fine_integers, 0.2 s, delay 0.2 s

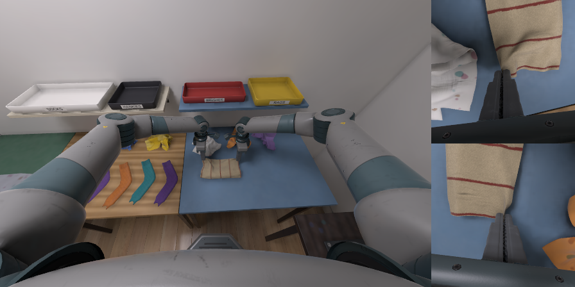R 609 -141 50, -10 0 -99, 99 0 -10, 2. L 613 75 55, -10 0 -99, -99 1 10, 2. Base. Head 0 52. Camera 133 -1 807, 62 0 -79, 0 -100 0
60910,-14071,5014,-21646,-21750,1142,230,61306,7518,5459,21607,-21773,-1149,186,0,0,0,-14,9018

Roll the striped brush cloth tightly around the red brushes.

60869,-14091,3027,-21857,-21956,719,515,61320,7480,3109,21811,-21960,-770,500,13,0,-1,-14,9007
